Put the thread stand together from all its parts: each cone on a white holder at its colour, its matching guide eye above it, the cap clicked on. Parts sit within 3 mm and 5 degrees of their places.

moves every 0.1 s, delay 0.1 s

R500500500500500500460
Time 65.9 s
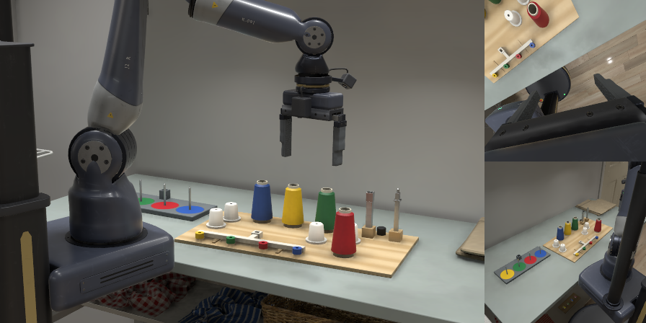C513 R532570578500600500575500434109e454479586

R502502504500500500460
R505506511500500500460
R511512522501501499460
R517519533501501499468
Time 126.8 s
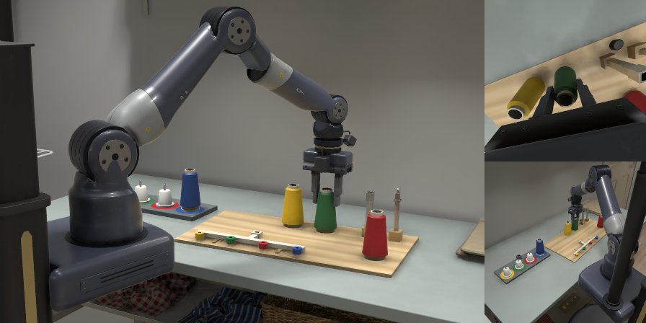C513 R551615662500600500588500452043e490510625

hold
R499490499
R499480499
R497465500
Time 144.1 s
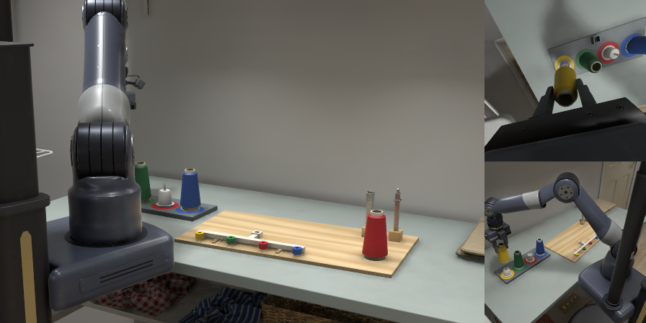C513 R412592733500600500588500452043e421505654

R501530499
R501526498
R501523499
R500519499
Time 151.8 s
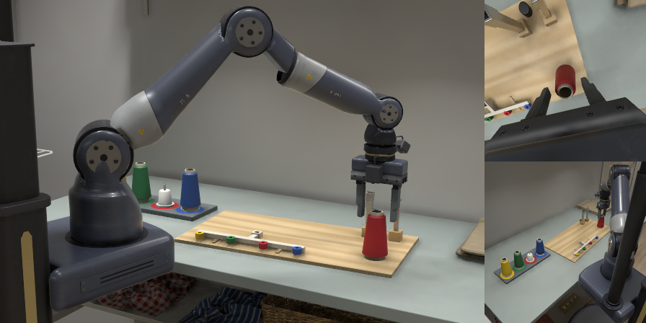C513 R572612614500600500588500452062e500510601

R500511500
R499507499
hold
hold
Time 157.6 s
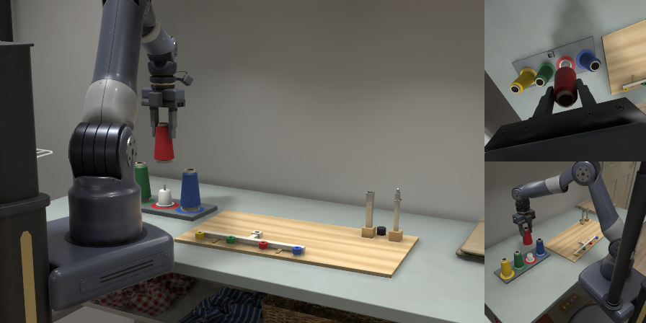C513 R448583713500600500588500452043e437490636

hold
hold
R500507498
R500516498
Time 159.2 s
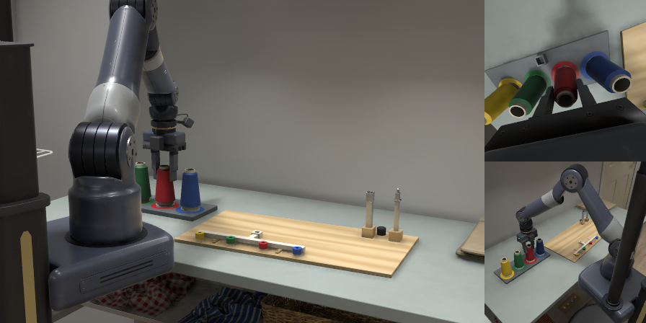C513 R447613713500600500588500452043e438499648

hold
hold
R500499499500500500511
hold
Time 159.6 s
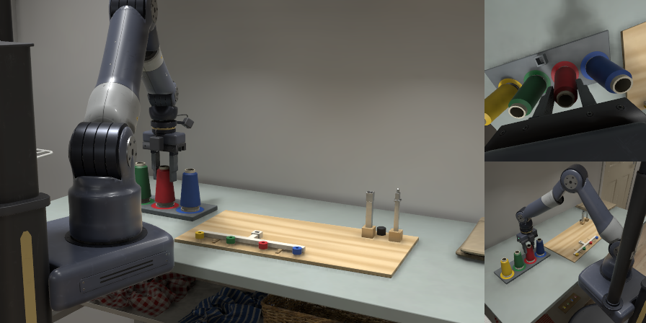C513 R447613713500600500588500452046e438500648

hold
hold
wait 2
R500490499
R501479499
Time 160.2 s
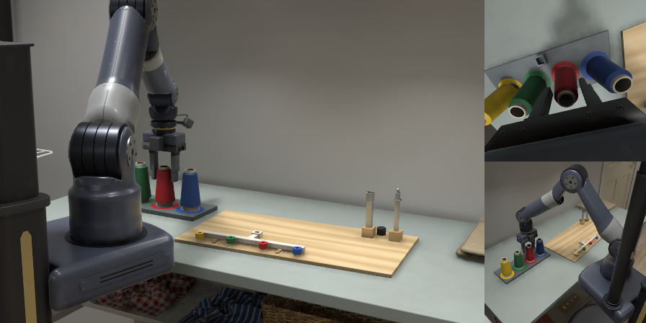C513 R447612713500600500588499452054e438499648

R503469497
R508466495
R523471488
R538479481500499500500
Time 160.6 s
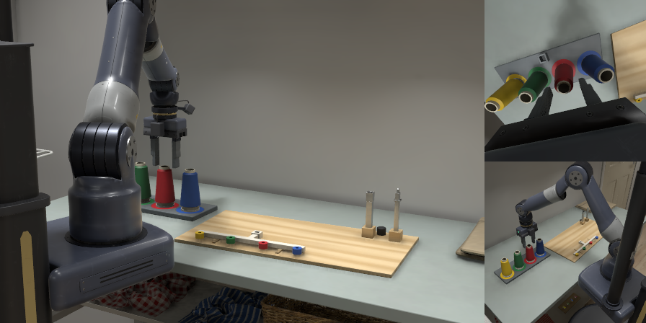C513 R452598710500600500588500452054e439493640

R547487477
R549493475
R550497475
R550499475
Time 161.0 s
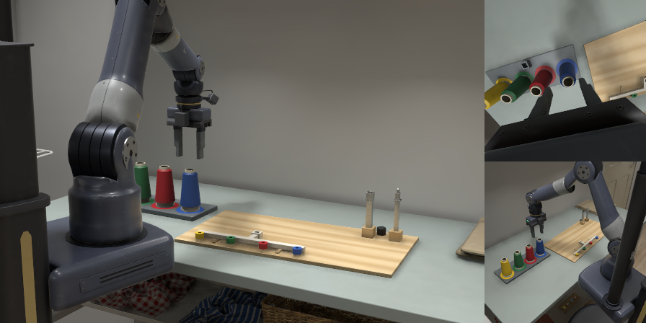C513 R473595700500600500588500453054e447490634

R550500475500499500500
R549500476
R550499475
R550499475
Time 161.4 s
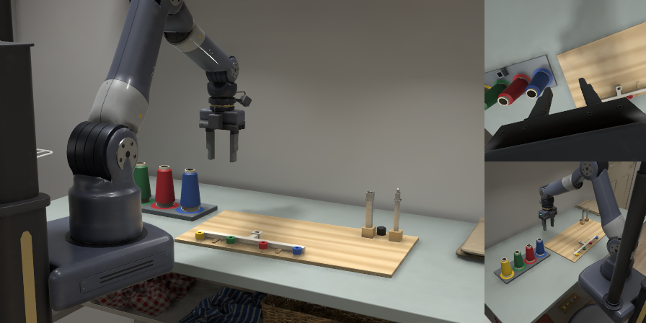C513 R492595691500600500589500453054e457491630

R550499475
R549500476500499499500
R550500476
R550500476
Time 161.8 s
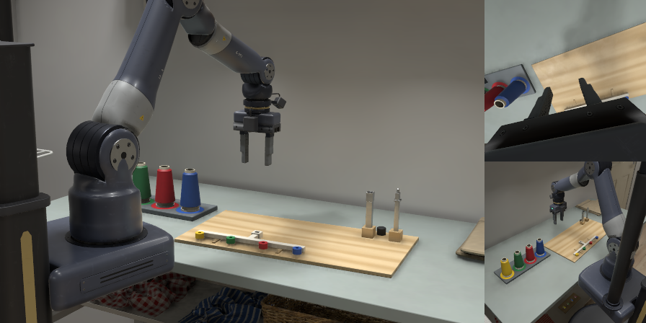C513 R514595681500600500589500454054e467493627

R550499475499500500500
R549500475
R549500476500499500500
R549499476
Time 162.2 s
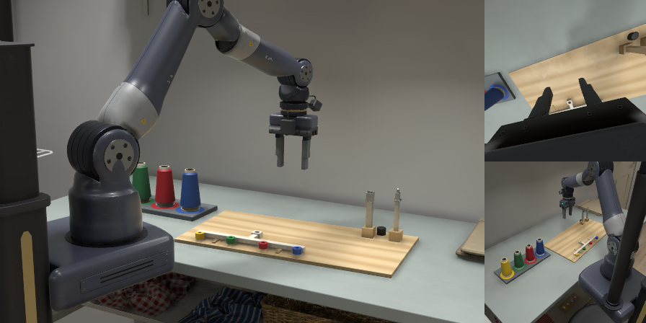C513 R539595669500600500589500455054e478499624

R550499476
R549500476
R549502476
R548504476500499499500
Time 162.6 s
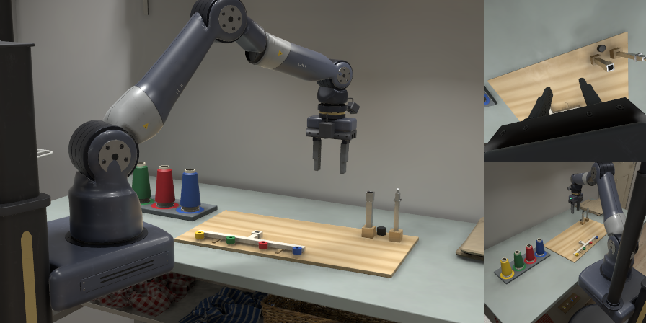C513 R561595659500600500589500455054e491508621

R542507479
R535509482
R522511489
R510510494
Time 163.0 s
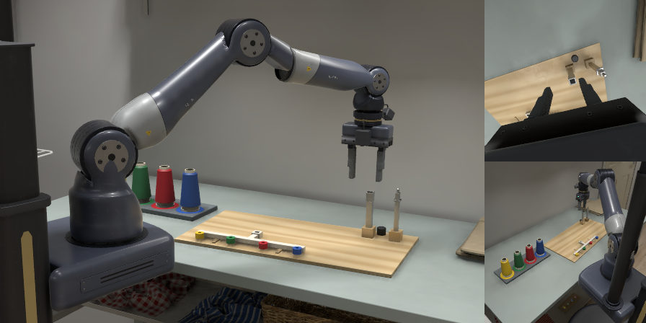C513 R576599651500600500590500456054e501519619

R502505498
hold
hold
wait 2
R499499500
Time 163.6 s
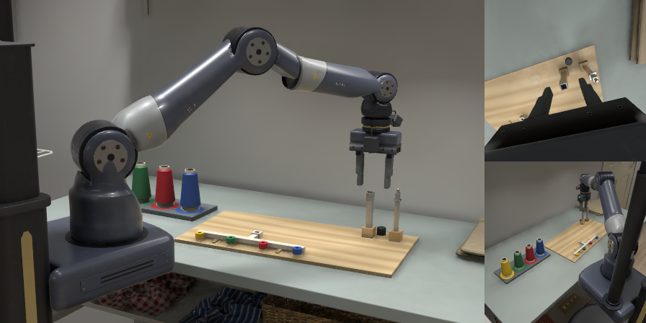C513 R577601651500600500590500456054e502520619

R498499501
hold
hold
hold
R497504498500499500481
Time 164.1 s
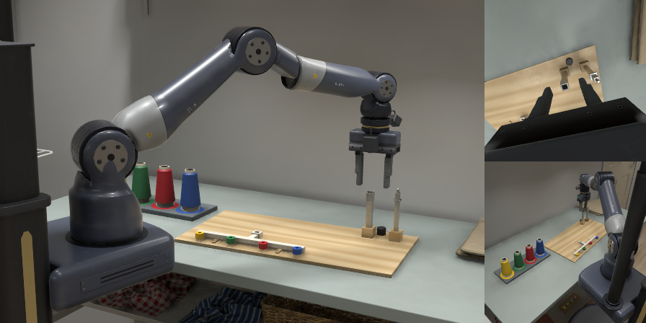C513 R577601651500600500590500456054e502520619

R495510496500498500500
R496516496500498500500
R497518498
R498516499
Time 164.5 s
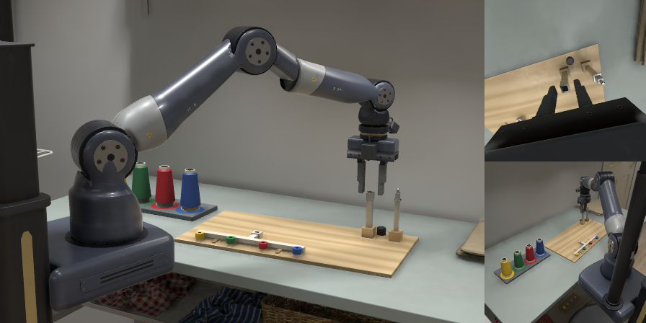C513 R576607650500600500591500458035e502520619

R499511500
hold
R499501499
hold
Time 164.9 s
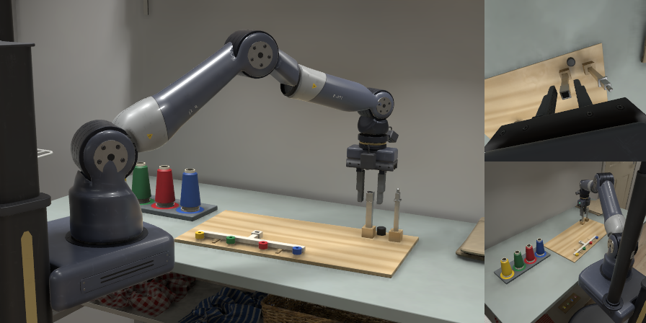C513 R575611650500600500591500458035e502521620

hold
R500499500500500500465
hold
hold
